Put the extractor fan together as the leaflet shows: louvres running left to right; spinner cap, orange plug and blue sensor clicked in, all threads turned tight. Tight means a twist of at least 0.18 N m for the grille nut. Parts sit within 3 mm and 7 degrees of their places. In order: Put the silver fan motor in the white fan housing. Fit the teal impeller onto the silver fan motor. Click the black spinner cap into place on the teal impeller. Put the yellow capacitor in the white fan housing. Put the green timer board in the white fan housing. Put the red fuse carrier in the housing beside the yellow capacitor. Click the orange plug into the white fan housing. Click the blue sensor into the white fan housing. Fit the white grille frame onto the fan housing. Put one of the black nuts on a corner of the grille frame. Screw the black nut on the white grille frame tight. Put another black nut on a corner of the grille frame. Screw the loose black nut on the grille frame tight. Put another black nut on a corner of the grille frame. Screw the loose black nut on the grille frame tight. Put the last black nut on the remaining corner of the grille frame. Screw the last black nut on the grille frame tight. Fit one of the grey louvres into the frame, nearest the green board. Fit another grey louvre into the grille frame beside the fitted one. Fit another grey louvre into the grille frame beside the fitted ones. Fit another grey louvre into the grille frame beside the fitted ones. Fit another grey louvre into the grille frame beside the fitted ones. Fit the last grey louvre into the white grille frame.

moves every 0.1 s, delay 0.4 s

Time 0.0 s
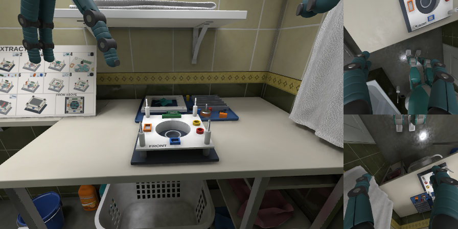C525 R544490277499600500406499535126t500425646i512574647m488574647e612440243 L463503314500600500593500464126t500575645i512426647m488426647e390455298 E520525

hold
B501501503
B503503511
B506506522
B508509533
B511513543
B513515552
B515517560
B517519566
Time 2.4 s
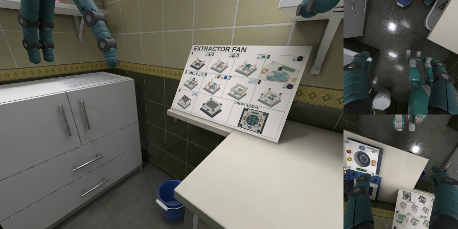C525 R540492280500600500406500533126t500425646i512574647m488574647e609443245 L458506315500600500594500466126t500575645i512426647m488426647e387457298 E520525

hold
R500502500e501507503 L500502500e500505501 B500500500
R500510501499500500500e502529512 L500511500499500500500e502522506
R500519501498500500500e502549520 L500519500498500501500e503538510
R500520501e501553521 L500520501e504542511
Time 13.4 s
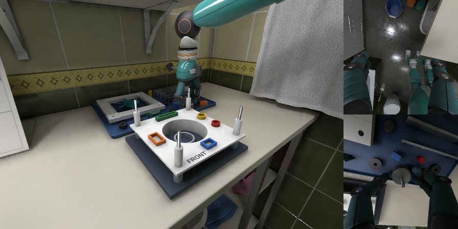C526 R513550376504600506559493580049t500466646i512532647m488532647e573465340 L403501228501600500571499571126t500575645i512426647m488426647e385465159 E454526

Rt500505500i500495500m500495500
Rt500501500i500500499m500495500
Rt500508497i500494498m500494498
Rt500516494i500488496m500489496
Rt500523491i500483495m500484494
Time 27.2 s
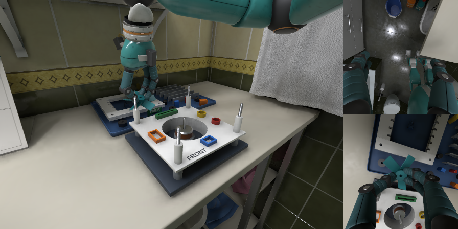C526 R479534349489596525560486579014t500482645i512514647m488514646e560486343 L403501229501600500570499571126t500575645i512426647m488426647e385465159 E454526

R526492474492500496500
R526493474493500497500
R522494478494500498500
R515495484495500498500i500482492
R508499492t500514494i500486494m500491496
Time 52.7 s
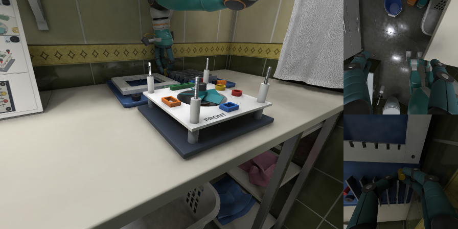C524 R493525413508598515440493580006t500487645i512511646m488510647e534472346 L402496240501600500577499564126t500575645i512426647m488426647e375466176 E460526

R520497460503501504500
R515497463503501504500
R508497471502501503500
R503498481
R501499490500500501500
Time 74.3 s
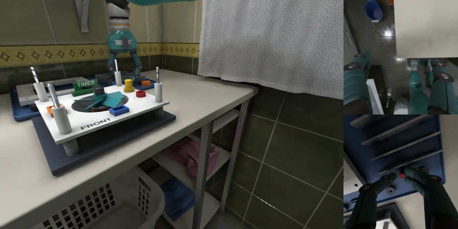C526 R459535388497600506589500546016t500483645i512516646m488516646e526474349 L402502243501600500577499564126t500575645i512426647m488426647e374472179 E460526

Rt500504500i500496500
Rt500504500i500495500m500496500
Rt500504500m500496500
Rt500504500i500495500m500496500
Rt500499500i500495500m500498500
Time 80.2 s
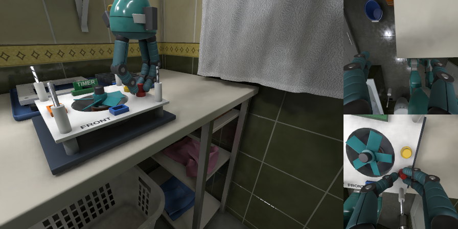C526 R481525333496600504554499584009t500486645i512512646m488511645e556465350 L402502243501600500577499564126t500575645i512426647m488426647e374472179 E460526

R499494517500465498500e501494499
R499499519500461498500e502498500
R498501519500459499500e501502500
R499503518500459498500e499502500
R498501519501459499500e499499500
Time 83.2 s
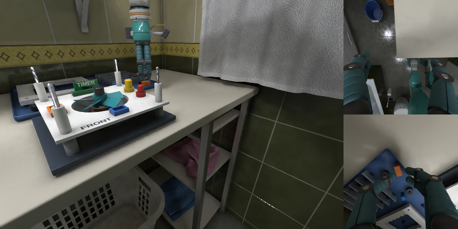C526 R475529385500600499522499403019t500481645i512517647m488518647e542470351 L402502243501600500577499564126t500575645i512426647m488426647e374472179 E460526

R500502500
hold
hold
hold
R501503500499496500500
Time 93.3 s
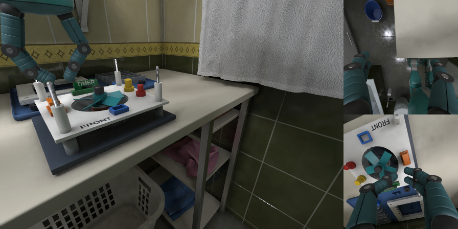C526 R450517321496600502411497454012t500485644i512515646m488514646e522466348 L402502243501600500577499564126t500575645i512426647m488426647e374471179 E460526

R501499525501524503500e506494501
R500500525502525503500e506498501
R501503525502525504500
R501508524502526504500
R501510523502526505500
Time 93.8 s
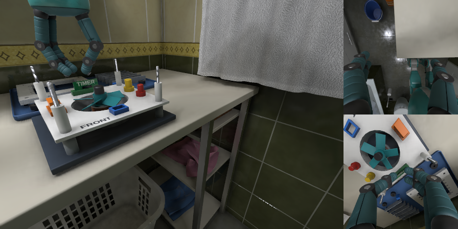C526 R451516335495600507400496497015t500484645i512516647m488515647e526465349 L402502243501600500577499564126t500575645i512426647m488426647e374472179 E460526

R500514522502525505500
R500515521501525505500
R500515520500525504500
R499514521499525503500
R499511523499525502500e496503499
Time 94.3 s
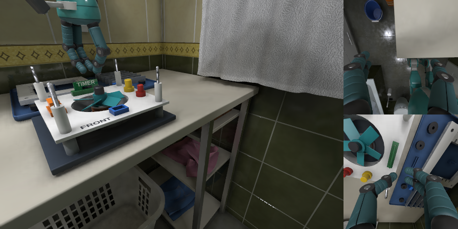C526 R451519349493599512411488543015t500484645i512516647m488515647e529466350 L402502243501600500577499564126t500575645i512426647m488426647e374472179 E460526

R500509524498525502500
R501506524497524502500
R503505525496522501500
R503502526496521500500
R503501524496520499500
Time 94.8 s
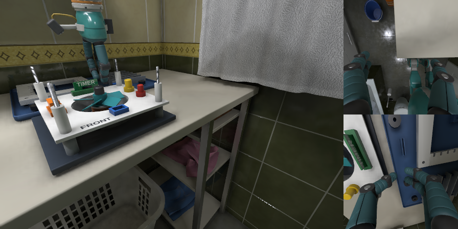C526 R450526361493599515442484580015t500484645i512516647m488515647e529470350 L402502243501600500577499564126t500575645i512426647m488426647e374471179 E460526

R502500520497516499500
R502500514498511499500
R501502507499506500500
R501503502
R500504500
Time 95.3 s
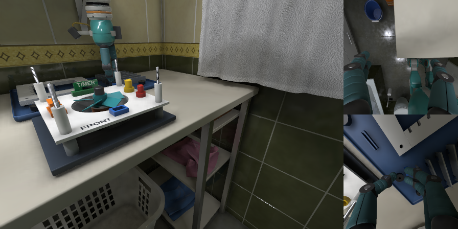C526 R452529374498600509480491598015t500484645i512516647m488515647e525472349 L402502243501600500577499564126t500575645i512426647m488426647e374472179 E460526

hold
R500502500
hold
hold
hold
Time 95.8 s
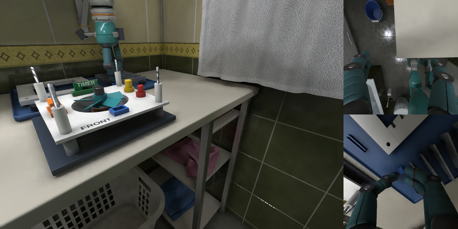C526 R452530378499600507491493599015t500484645i512516647m488515647e523473348 L402502243501600500577499564126t500575645i512426647m488426647e374472179 E460526

R500504500500502500500
R500509500500503500500
R500511500500502500500
R500509500
R500505500500501500500
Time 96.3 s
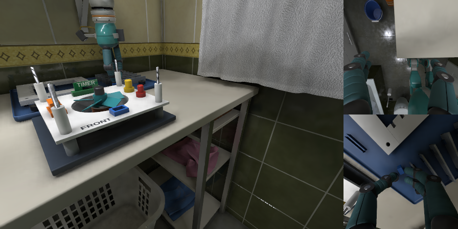C526 R452530378499600507491493599015t500484645i512516647m488515647e523473348 L402502243501600500577499564126t500575645i512426647m488426647e374472179 E460526

hold
hold
Rt500504500i500495500m500496500
Rt500505500m500495500
Rt500505500i500494500
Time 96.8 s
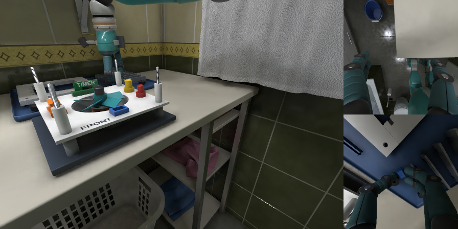C526 R452535378499600507494493600015t500484645i512516647m488515647e523475348 L402502243501600500577499564126t500575645i512426647m488426647e374472179 E460526

Rt500505500i500494500m500495500
Rt500499500i500499499m500495500
Rt500499500m500495500
R500501500t500502499i500497499m500499500
Rt500509497i500493498m500498498
Rt500512496i500490497m500494497
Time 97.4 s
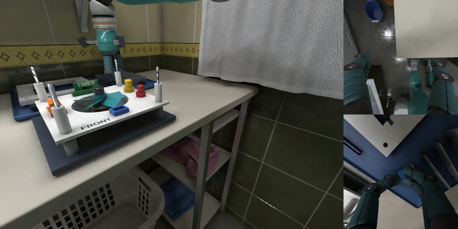C526 R452535378499600507494493600006t500488646i512511648m488510647e523475348 L402502243501600500577499564126t500575645i512426647m488426647e374472179 E460526

Rm500493497
R500499500t500509496i500490496
R500496500i500489496m500495498
R499492499t500509496
R497490490502499502500
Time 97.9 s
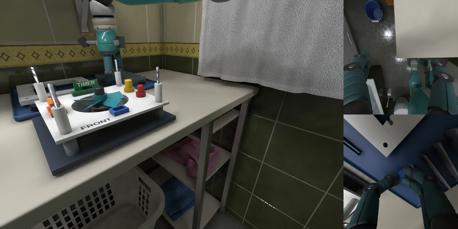C526 R452535378499600507494493600003t500489646i512511647m488507646e523475348 L402502243501600500577499564126t500575645i512426647m488426647e374472179 E460526

R495490480503497504500t500510496e511493504
R497490471504496504500i500488495
R501490467504496504500m500495498
R505487466503496503500
R508484467501496502500t500512494i500487494m500494497
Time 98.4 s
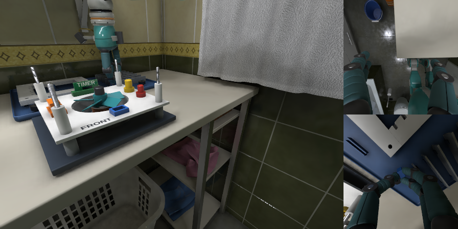C526 R451531375497600509493491599002t500489646i512510647m488506646e524474348 L402503243501600500577499564126t500575645i512426647m488426647e374472179 E460526

R507481469499496500500t500513494i500486494m500493497
R506478471498496499500
R507477473498496498500m500494497
R510479472497496497500
R514485470497496497500e504489500
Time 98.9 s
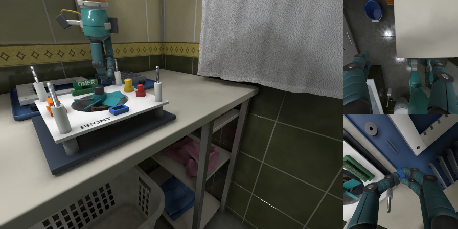C526 R453524358490599514486485598002t500489645i512510647m488506646e533470350 L402502243501600500577499564126t500575645i512426647m488426647e374471179 E460526

R517491470498496498500
R520496470498496498500
R522500470498496497500
R522501470498496497500
R522502471499496498500i500485493m500495498
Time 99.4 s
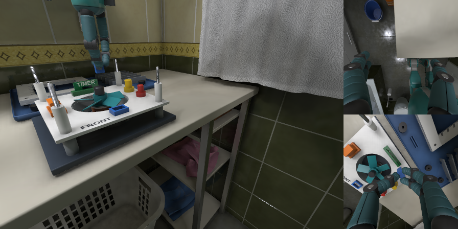C526 R459514342493599510478489597001t500490645i512510647m488506645e536465351 L402502243501600500577499564126t500575645i512426647m488426647e374472179 E460526

R523502471499496498500
R522502472499497498500
R517502478499497499500
R511501485499498499500
R505502492
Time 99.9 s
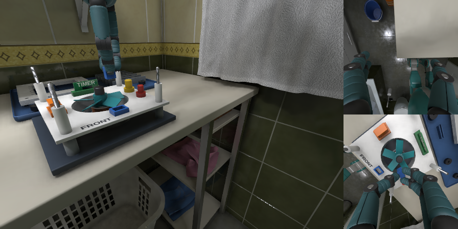C526 R471514326496600508471491595001t500490645i512510647m488506645e541464351 L402502243501600500577499564126t500575645i512426647m488426647e374472179 E460526

R501504498
R500504500
R500503500
R500502500
hold
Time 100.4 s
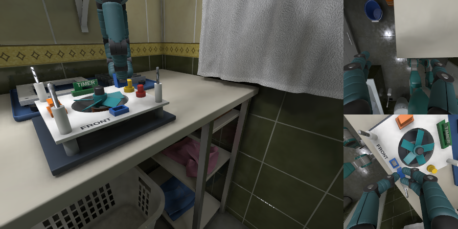C526 R478515317498600507467493594001t500490645i512510647m488506645e544464351 L402502243501600500577499564126t500575645i512426647m488426647e374472179 E460526

hold
R499503497m500496499
R499506494500500501500
R499508493e497501500
R499508493500500501500
R499507493
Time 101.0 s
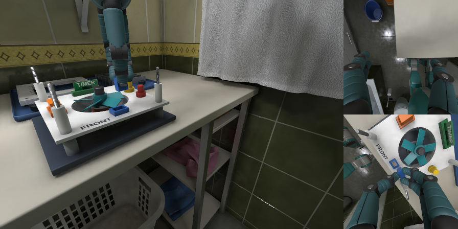C526 R478516317498600506467493594001t500490645i512510647m488506645e544465351 L402502243501600500577499564126t500575645i512426647m488426647e374472179 E460526

R499507494499501501500
R500507496
R500507498
R500506500
R500506500
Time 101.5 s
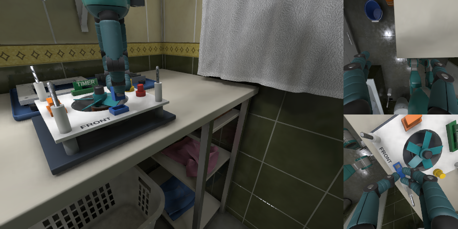C526 R477519313496600506467493594002t500490645i512510647m488506646e542466351 L402502243501600500577499564126t500575645i512426647m488426647e374471179 E460526

R500504500
Ri500484492
hold
hold
R500502500t500519490i500479489m500491495
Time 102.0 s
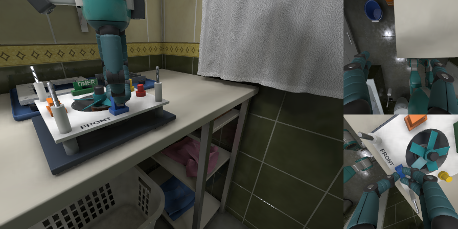C526 R477523312496600506468493595002t500490645i512510647m488506646e542469351 L402502243501600500577499564126t500575645i512426647m488426647e374471179 E460526

R500503500t500526485i500474485m500485492
R500505500i500473485
R500506500m500487494
R500508501i500473485
R500510501
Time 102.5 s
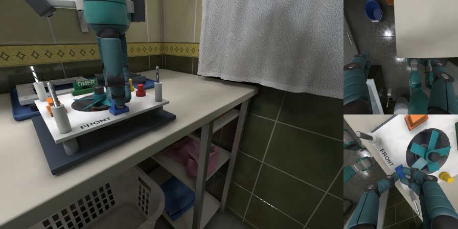C526 R477524312496600506468493595001t500490645i512510647m488506646e542469351 L402502243501600500577499564126t500575645i512426647m488426647e374472179 E460526

R501511501t500526485i500477489m500484491
R500511500
R500511501500500499500
R500511501
hold
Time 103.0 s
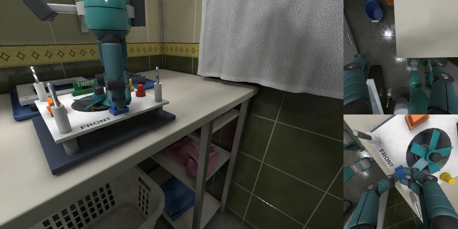C526 R477525312495600506468493594000t500491644i512510646m488504645e542470351 L402502243501600500577499564126t500575645i512426647m488426647e374472179 E460526

hold
R500505501
R500500501
R500498501
R500497500
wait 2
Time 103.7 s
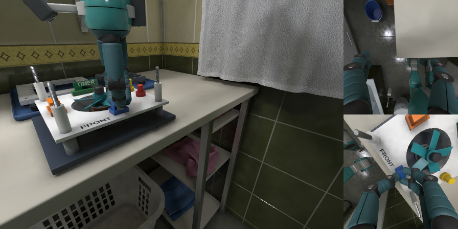C526 R477525312495600506468493594000t500491644i512510646m488504644e542470351 L401502243501600500577499564126t500575645i512426647m488426647e374472179 E460526

hold
R500499501
R500501501t500520489i500481492m500488494
Rt500507497i500494498m500496498
Rt500499500i500501500m500501500
Rt500498500i500502500m500502500
R500501500t500497500i500503500m500503500
Rt500497500i500504500m500504500
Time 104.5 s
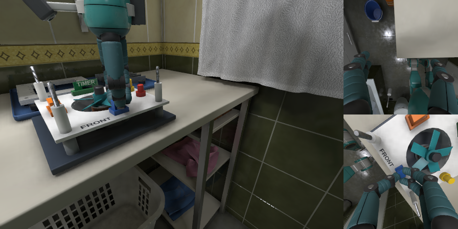C526 R477524312496600506468493594000t500491645i512510647m488504644e542470351 L402502243501600500577499564126t500575645i512426647m488426647e374471179 E460526

Rt500495500i500504500m500509501
Rm500511501
Rm500507501
Rm500503501
R500499500
R500492500i500499500
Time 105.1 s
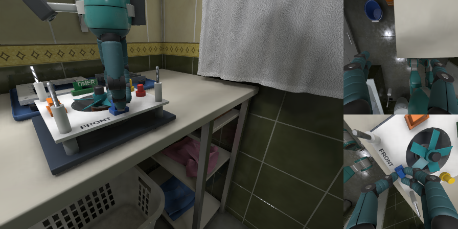C526 R477525312496600506468493594010t500485645i512515647m488509645e542470351 L402502243501600500577499564126t500575645i512426647m488426647e374472179 E460526

R499485501t500495500i500504499m500505500
R492485505500498501500t500487500i500513499m500513500
R484488509501497501500t500486500i500514499m500514500
R480492511501496500500i500511500
R478495512501496500500
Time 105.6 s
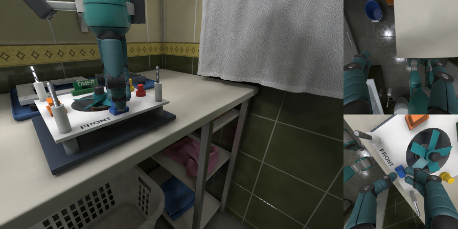C526 R477523312496600506468493594017t500483645i512517647m488516646e542469351 L402502243501600500577499564126t500575645i512426647m488426647e374472179 E460526

R478498513501496501500
R478499514502496502500
R478500514502496502500
R478500513502496501500e486498498
R478501513502496501500
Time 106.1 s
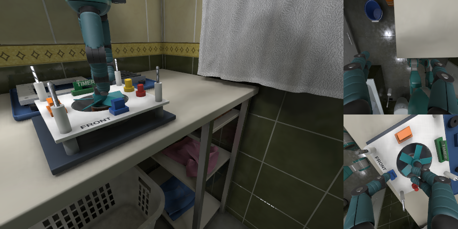C526 R469517317495600507463492593045t500468645i512530646m488530646e537467351 L402502243501600500577499564126t500575645i512426647m488426647e374472179 E460526

R478501513502495501500
R479503514502496501500
R479503513502496502500
R479502513502496502500
R479502514502496502500
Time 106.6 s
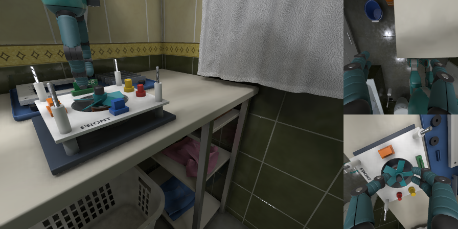C526 R457517324492599509456488589046t500468645i512531646m488531646e529467350 L402502243501600500577499564126t500575645i512426647m488426647e374471179 E460526

R479503515502496502500
R480504515503496502500
R481505515503496502500
R482507516503496502500
R484510517502495502500
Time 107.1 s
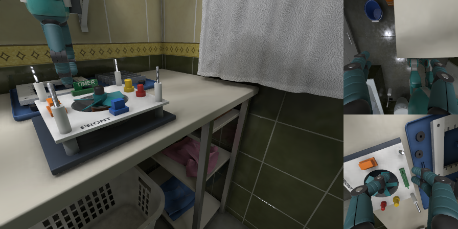C526 R445519332489599512450484585046t500468645i512531646m488531646e523469348 L402502243501600500577499564126t500575645i512426647m488426647e374472179 E460526

R485513517502495501500e491503497
R487514517501496499500e489503496
R487513517499496498500e487505495
R487513518497495496500e483505493
R486510520496495495500e479501491
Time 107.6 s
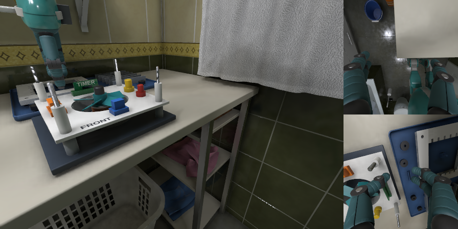C526 R435522340485598515443479580046t500468645i512531646m488531646e517471347 L402502243501600500577499564126t500575645i512426647m488426647e374472179 E460526

R485505521494495493500e471499486
R486501521493496492500
R488498517494496493500
R492499512495497495500
R496501506
